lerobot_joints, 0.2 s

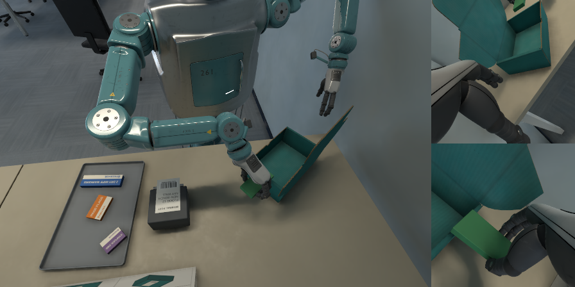R joints 79 28 -87 105 40 -69 63, 515 -41 898, 0 0 -100, 93 35 0, 45, tips 15 16 124, 21 76 125, 4 76 125. L joints 27 118 -60 134 109 -9 -28, 309 388 923, 0 0 -100, -85 53 0, 96, tips 15 12 123, 21 -106 124, 4 -106 125. Torso joints 299. Base. Camera 732 -259 1464, -57 24 -78, 39 92 0
{"right_j1.pos": 79.0, "right_j2.pos": 28.0, "right_j3.pos": -87.4, "right_j4.pos": 105.0, "right_j5.pos": 40.2, "right_j6.pos": -68.9, "right_j7.pos": 62.8, "right_grip.pos": 47, "right_thumb_x.pos": 15.2, "right_thumb_y.pos": 16.2, "right_thumb_z.pos": 124.1, "right_index_x.pos": 21.3, "right_index_y.pos": 76.1, "right_index_z.pos": 125.3, "right_middle_x.pos": 4.3, "right_middle_y.pos": 76.5, "right_middle_z.pos": 125.1, "left_j1.pos": 26.7, "left_j2.pos": 118.3, "left_j3.pos": -59.6, "left_j4.pos": 133.8, "left_j5.pos": 108.6, "left_j6.pos": -8.7, "left_j7.pos": -27.6, "left_grip.pos": 100, "left_thumb_x.pos": 15.0, "left_thumb_y.pos": 12.0, "left_thumb_z.pos": 123.0, "left_index_x.pos": 20.6, "left_index_y.pos": -105.8, "left_index_z.pos": 124.1, "left_middle_x.pos": 4.1, "left_middle_y.pos": -106.0, "left_middle_z.pos": 125.5, "t1.pos": 298.8, "forward.pos": 0.0, "left.pos": 0.0, "turn_left.pos": 0.0}

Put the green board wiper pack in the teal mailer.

{"right_j1.pos": 78.3, "right_j2.pos": 18.0, "right_j3.pos": -88.0, "right_j4.pos": 103.1, "right_j5.pos": 37.1, "right_j6.pos": -74.7, "right_j7.pos": 68.6, "right_grip.pos": 32, "right_thumb_x.pos": 15.9, "right_thumb_y.pos": 26.1, "right_thumb_z.pos": 122.9, "right_index_x.pos": 21.1, "right_index_y.pos": 68.9, "right_index_z.pos": 124.4, "right_middle_x.pos": 4.4, "right_middle_y.pos": 73.4, "right_middle_z.pos": 124.4, "left_j1.pos": 27.0, "left_j2.pos": 118.3, "left_j3.pos": -59.8, "left_j4.pos": 133.8, "left_j5.pos": 108.8, "left_j6.pos": -8.8, "left_j7.pos": -27.8, "left_grip.pos": 100, "left_thumb_x.pos": 15.1, "left_thumb_y.pos": 12.2, "left_thumb_z.pos": 123.7, "left_index_x.pos": 21.0, "left_index_y.pos": -105.2, "left_index_z.pos": 124.5, "left_middle_x.pos": 4.0, "left_middle_y.pos": -106.2, "left_middle_z.pos": 125.4, "t1.pos": 298.8, "forward.pos": 0.0, "left.pos": -0.1, "turn_left.pos": 0.0}
